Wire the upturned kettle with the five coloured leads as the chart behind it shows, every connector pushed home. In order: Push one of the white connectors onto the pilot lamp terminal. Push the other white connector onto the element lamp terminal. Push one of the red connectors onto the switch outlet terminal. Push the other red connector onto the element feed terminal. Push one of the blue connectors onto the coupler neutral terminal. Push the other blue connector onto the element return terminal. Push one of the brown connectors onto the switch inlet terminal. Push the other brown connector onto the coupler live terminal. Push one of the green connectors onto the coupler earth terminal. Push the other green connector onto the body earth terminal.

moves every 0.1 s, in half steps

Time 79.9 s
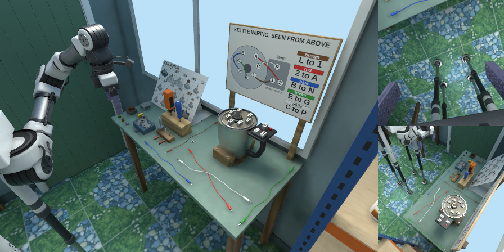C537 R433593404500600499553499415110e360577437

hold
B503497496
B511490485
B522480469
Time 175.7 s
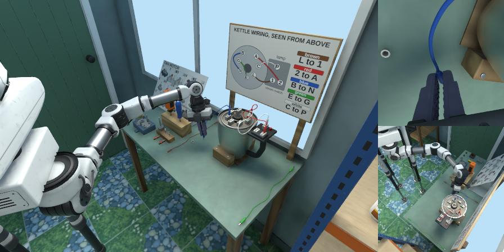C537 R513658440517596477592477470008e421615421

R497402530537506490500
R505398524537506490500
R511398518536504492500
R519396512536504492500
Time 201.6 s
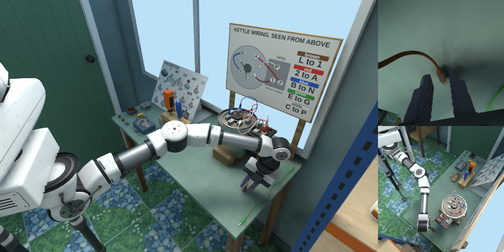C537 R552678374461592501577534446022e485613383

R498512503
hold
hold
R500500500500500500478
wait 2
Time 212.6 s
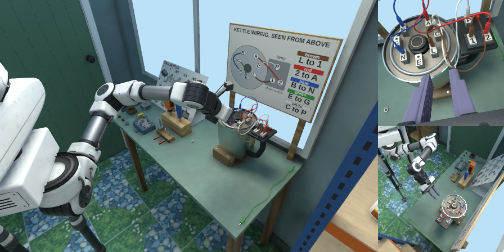C537 R537612404554570546565499424022e426589415

R511526468473498533500
R516534465475500531500
R520544460473500530500
R521550455473500530500
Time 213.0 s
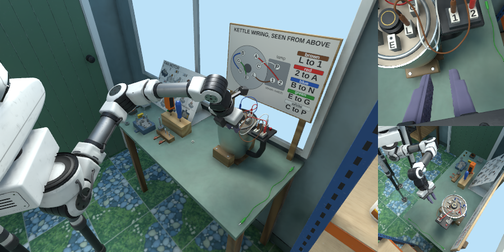C537 R540620395534590529566500425022e438589412

R523558449473500530500
R523562445473500530500
R522568439473500530500
R522570434473500530500
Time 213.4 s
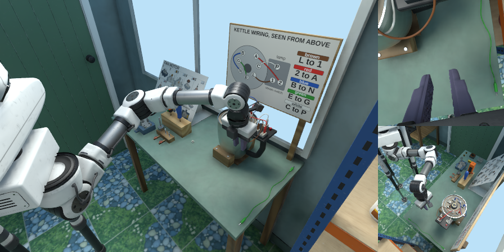C537 R545633383513599511566499425022e452594407

R519574427473500530500
R518576422475500531500e569534464
R516578418473500530500e567528460
R515578416473498530500e563538459
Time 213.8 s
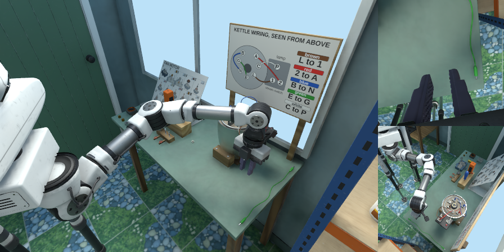C537 R548646369494600495566500425022e467602400

R511574418473498530500e560556460
R507572420474500528500
R504564428475500527500
R500554440478500523500
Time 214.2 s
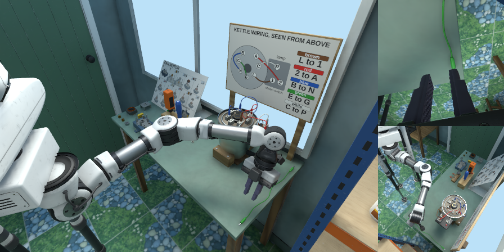C537 R550662351472593475567500426022e478613392

R498542456483500520500
R496532472486500515500e517520480
R498518486491500508500
R499506494
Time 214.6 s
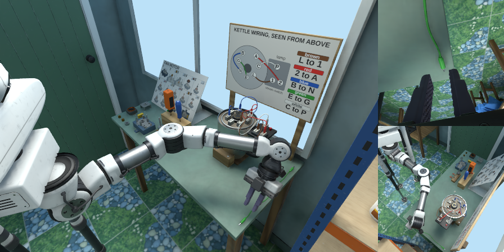C537 R549668346464587467567500425022e482618387

hold
R500500500
hold
hold
R490516490
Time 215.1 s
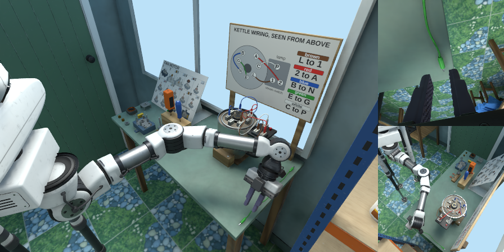C537 R549668346464587467567500425022e482618387

R478534479499502502500
R475548479
R482548484
R487540488
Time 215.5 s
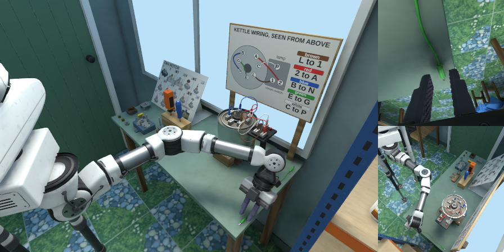C537 R545677342463587467566500425022e481623390

R492530491
R495518496
hold
hold
R500500500502500501478
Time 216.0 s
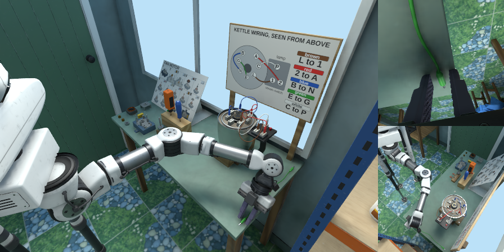C537 R544680341463587467566500425022e480625390

hold
hold
hold
hold
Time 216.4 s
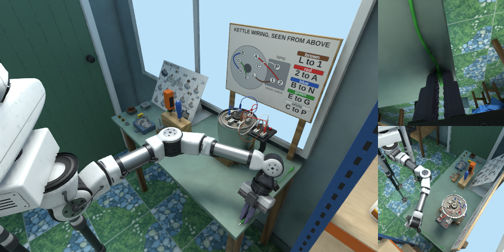C537 R544680341462587467566500425007e480625390

hold
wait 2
R494480505504500495500
R486456509508500489500
R475428514515500484500
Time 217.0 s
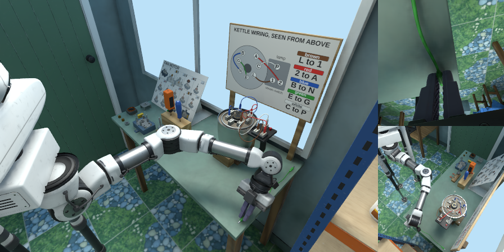C537 R543676342466589470566500425007e478622392

R466416515516500482500
R460406520516500482500
R457404525516500482500
R454402528516500482500
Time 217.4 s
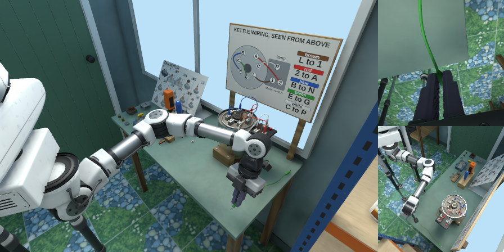C537 R535658346478596481566500425007e468609401

R455402531518500483500e440424528
R454406535518500483500
R457410538516502482500
R461420539515500484500
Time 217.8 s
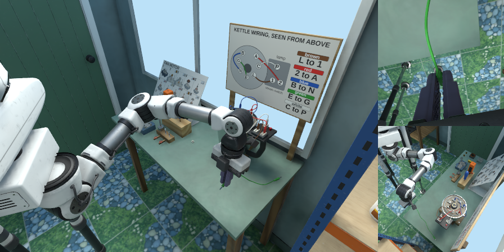C537 R526638353491599492566500425007e456595406

R467430538515500484500
R472442534514500485500
R477452531511500488500
R481460528510500490500
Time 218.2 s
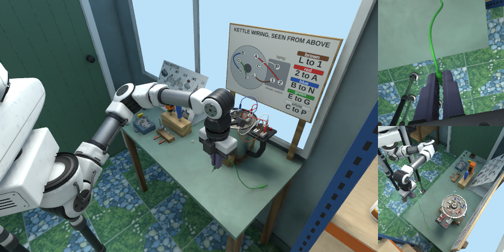C537 R520626360502600502566500425007e445587408

R485466526510500490500
R487470525510500490500
R488472526509500492500
R489474532510500490500
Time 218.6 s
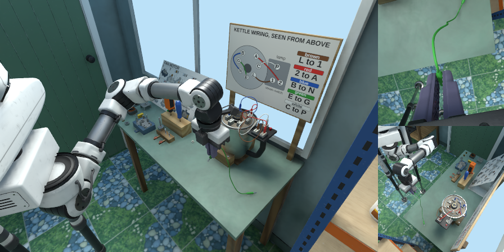C537 R517619366509599508566500425007e439584409

R488472536511500488500
R486468549515500484500
R487466565519500477500
R493472580523500472500
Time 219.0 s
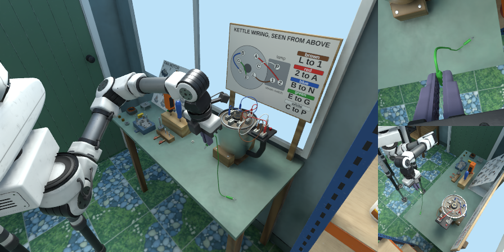C537 R514613376521596518566500425007e429582411

R500482584526500472500
R508498586527500470500
R514510585527500470500
R522522581527500470500
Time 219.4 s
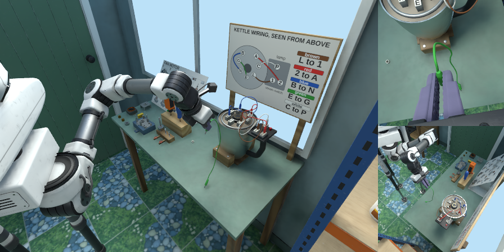C537 R516611393540585535566500425007e416586414

R526526572528500469500
R527526555527500467500
R526522542525500469500
R537512540524500471500
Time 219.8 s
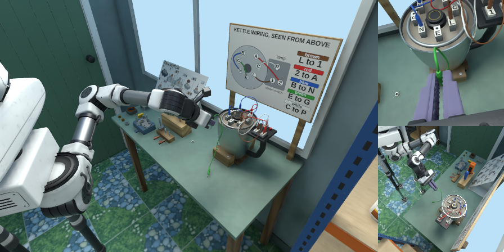C537 R521616406556566549566500425007e408593417

R551506545522502474500
R560500550516502482500
R563500549511500488500
R561500548
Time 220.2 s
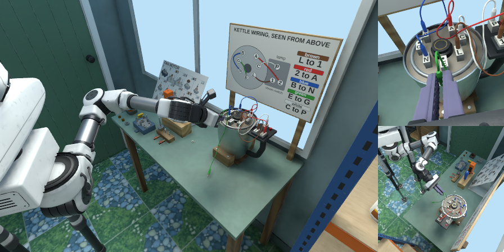C537 R532617415565552556565500424007e412596418

R557500545
R547500540
R537500530
R522500517
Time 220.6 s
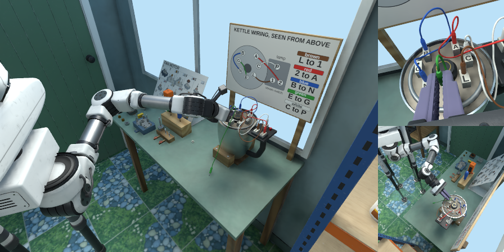C537 R542618423565551557566500425007e419597418

hold
hold
hold
hold
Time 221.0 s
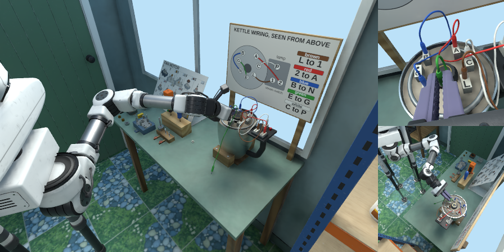C537 R543617424565551557566500425007e419598418

hold
hold
hold
hold
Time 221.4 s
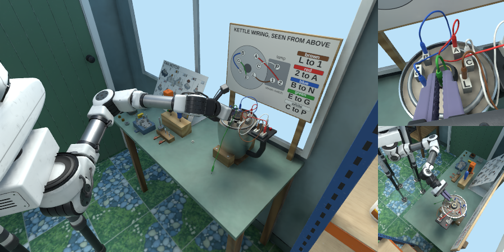C537 R543617424565551557566500425007e419597418

hold
hold
hold
hold
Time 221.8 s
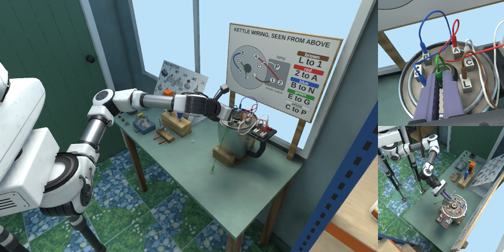C537 R543617424565551557566500425007e419597418

hold
R500502500
R500506500501500498500
R500510500502500497500
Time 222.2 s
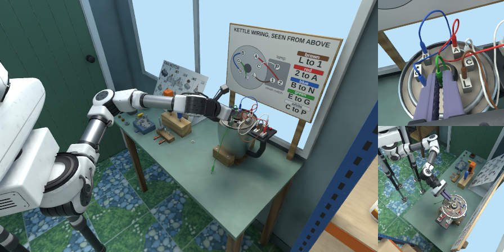C537 R543618424565550557566500425007e419598418

R500512500
R500512500
R500510500
R500508500
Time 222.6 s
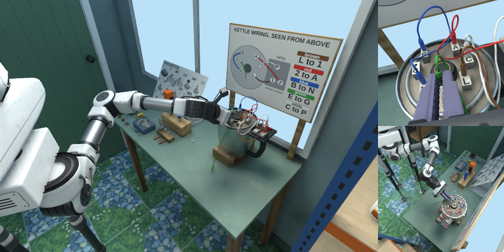C537 R543620424566549557566500425007e419599419

R500508500e500512503
R500510500
R500512500
R499512502
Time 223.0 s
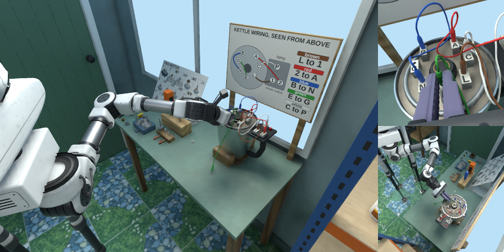C537 R543622424566549557566500425007e419601419

R499516502
R502520501
R502522501
R500522503
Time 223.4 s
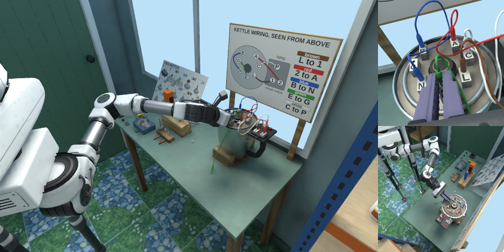C537 R543623424566548558566500425007e419602419

R500526503
R500530503
R500534503
R500538503
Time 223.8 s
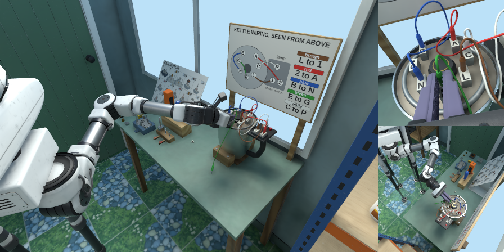C537 R543623424567546558565500424007e419603419

R500542503
R502546504
R502546504
R500548503
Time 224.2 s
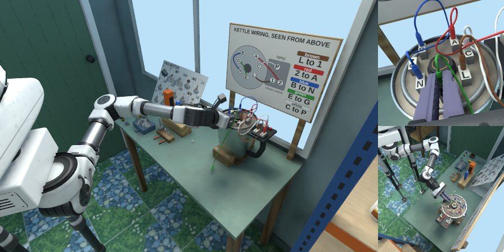C537 R543624424568544558565500424007e419604420

R500554503
R505506504499500502500
hold
hold
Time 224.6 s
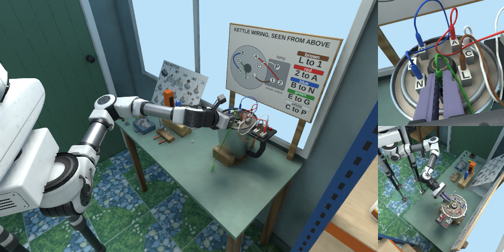C537 R543625424568543559565500424007e418604419

R502504501
hold
hold
R500500500500500500500
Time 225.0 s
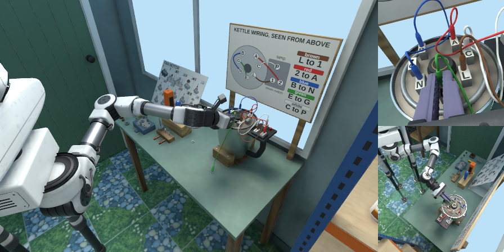C537 R543625424568544559565500424007e418604419

hold
hold
hold
R502500501500500500512
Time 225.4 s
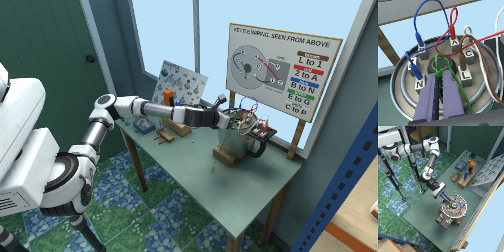C537 R543625424568544559565500424007e418603419

hold
hold
R500502500
R498502499500500500503
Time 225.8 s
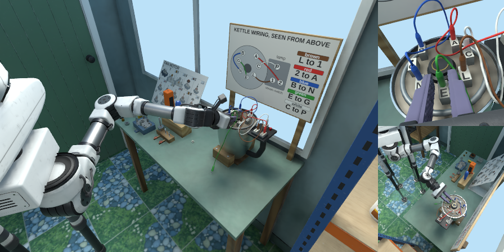C537 R544625424568544559565500424019e418603419

R492492491499500502500
R479480482496500502500
R462462467489500504500
R449452457480500510500
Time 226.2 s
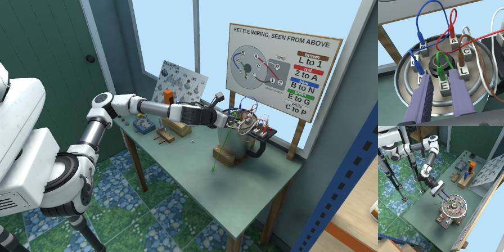C537 R541622422567546558565499424022e416600419

R447450458474502515500
R450462463468502519500
R457480468466502519500
R465498474466502519500
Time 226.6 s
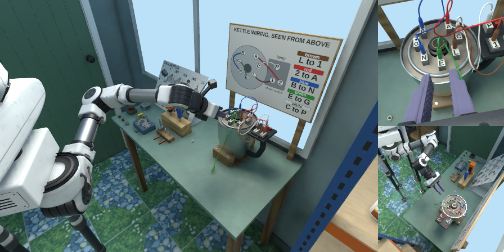C537 R529613413561565545565490425022e411594417

R471518479466502519500
R475534484465502521500e504526508
R476550485465502521500
R478562486464502518500
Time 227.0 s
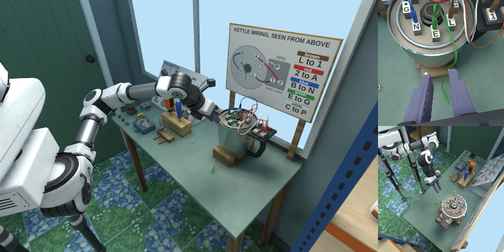C537 R524619409551582526566481427022e411598418

R478572483466500519500
R476582482466500519500
R475592479466502519500
R474598481466502519500
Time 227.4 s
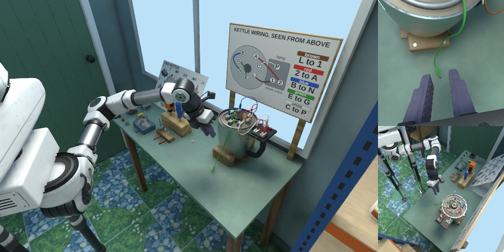C537 R519635405540592504569473433022e411608420

R477598481466502519500
R478598479467500518500
R482590481470500517500
R486578485471502516500
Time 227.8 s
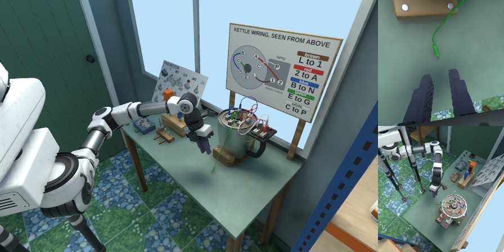C537 R514655401528594482572467439022e410620421

R494560491476502512500
R499544494483500510500
R502526497490500507500
hold
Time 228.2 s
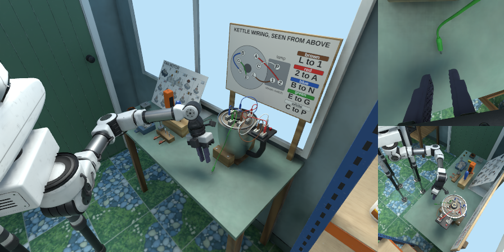C537 R514664399521593469574465443022e413627421

hold
hold
R518518503510504500500
R532538507518506499500
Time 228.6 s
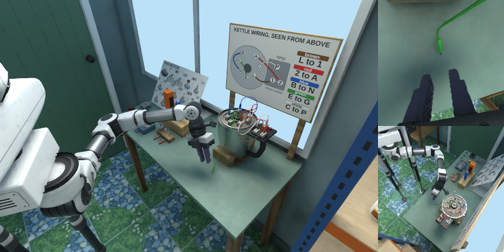C537 R515666400520593470574466442022e414627421

R539550504516506499500
R532550504510504500500
R523544502
R516534502
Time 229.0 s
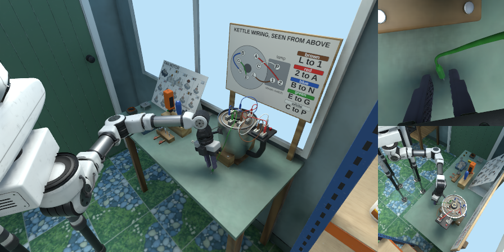C537 R521676400519596478572471437022e420629421

R509518502501500498500
hold
hold
R498498499500500500478
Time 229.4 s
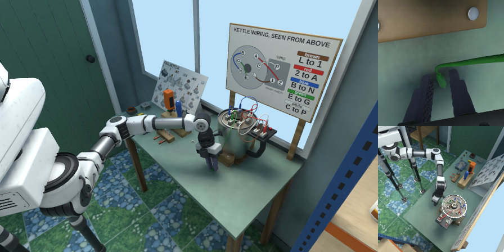C537 R523678400520596478572471437022e421630420

hold
R500500500
hold
hold
hold
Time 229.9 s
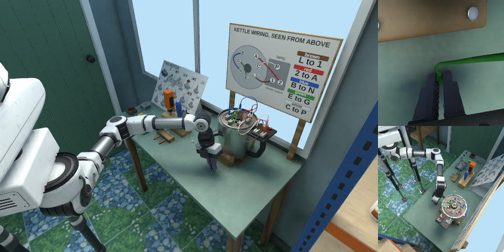C537 R523678400520596478572471437007e421630420

hold
hold
R494478501502502497500
R490452500505504494500
R489424502511506488500
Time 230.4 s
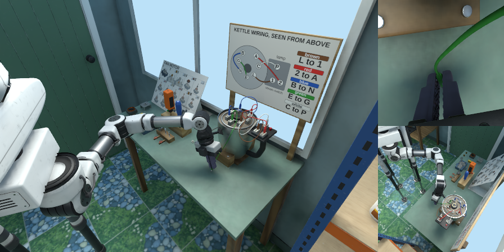C537 R522674401522595479570470435007e419628421

R492410504516508485500
R500398510522510481500
R506390515524512478500
R515388521524514478500
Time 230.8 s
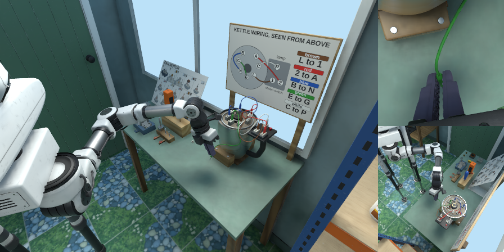C537 R521653402533594491562471427007e415618421

R518390526524514478500
R523392529521512478500
R524392535521512478500
R526392539521512478500
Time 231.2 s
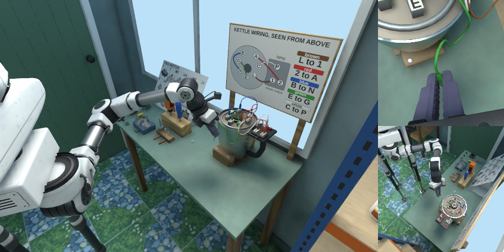C537 R525631409547588502551475417007e414608421

R526394542523512479500
R528396546523510479500
R529398549521510478500
R531400555522512477500
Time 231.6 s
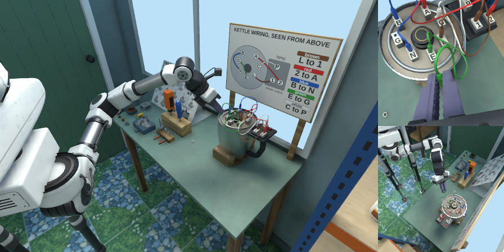C537 R531609418559580510540482410007e415601419

R533404559524512478500
R536420566525512476500
R539442569526514475500
R538488570526514475500
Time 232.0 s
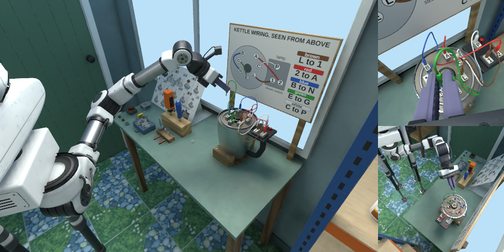C537 R538593431573567517529492405007e418599419

R538532563522512477500
R531570548515506484500e493574512
R523586529e498568509
R516584515
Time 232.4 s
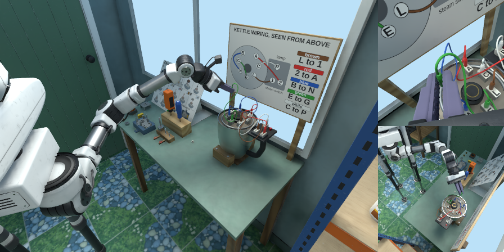C537 R545604441581556520524500403007e417612421

R511574508
R508562506
R505550504
R504530501
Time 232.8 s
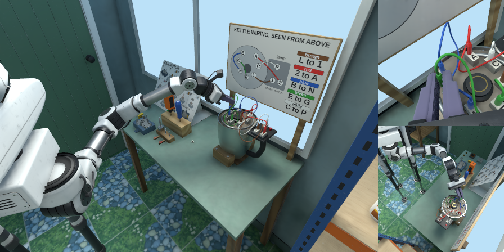C537 R547617442581556520524500403007e417620421

hold
hold
hold
R500502500
R500506500501500498500
